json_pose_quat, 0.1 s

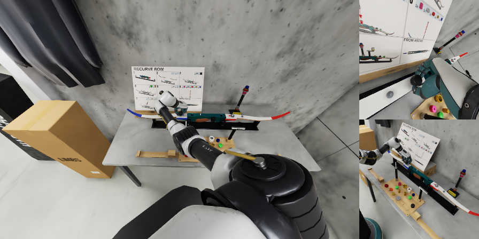R 583 -416 138, 0 -2 -100, 4 -100 2, 30, tips 15 24 124, 24 70 126, 6 69 126, -10 43 56, -22 41 51. Base. Head -34 47. Camera 59 -49 756, 56 -38 -73, -57 -82 0
{"arm": {"position": [0.583, -0.416, 0.138], "rotation": [0.011, 1.000, 0.021, -0.001], "gripper": 0.030, "thumb": [0.015, 0.024, 0.124], "index": [0.024, 0.070, 0.126], "middle": [0.006, 0.069, 0.126], "ring": [-0.010, 0.043, 0.056], "little": [-0.022, 0.041, 0.051]}, "base": [0.000, 0.000, 0.000], "head": [-0.601, 0.820]}

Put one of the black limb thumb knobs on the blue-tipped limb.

{"arm": {"position": [0.584, -0.416, 0.138], "rotation": [0.011, 1.000, 0.021, 0.000], "gripper": 0.041, "thumb": [0.015, 0.019, 0.124], "index": [0.023, 0.076, 0.126], "middle": [0.006, 0.074, 0.125], "ring": [-0.010, 0.042, 0.059], "little": [-0.022, 0.040, 0.054]}}
